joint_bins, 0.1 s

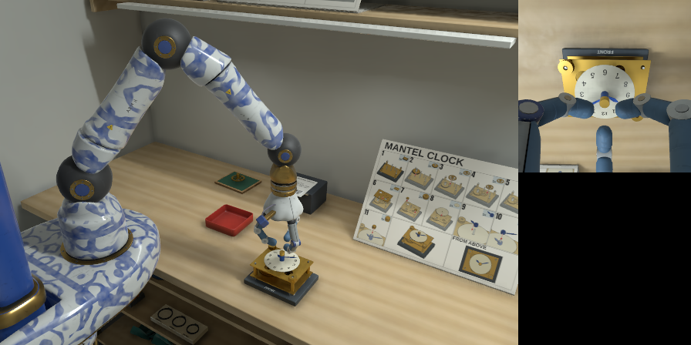R joints 43 30 -9 111 6 39 -116, 333 -334 114, 0 -1 -100, 49 87 -1, 26, tips 0 -21 133, 18 11 132, -18 10 132. Torso joints 557. Base. Camera -446 -791 766, 74 50 -45, 56 -83 0

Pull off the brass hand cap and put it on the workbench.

129 132 129 128 129 124 127 47 128 128 128 128 128 128 128 128 128 128 128 128 128
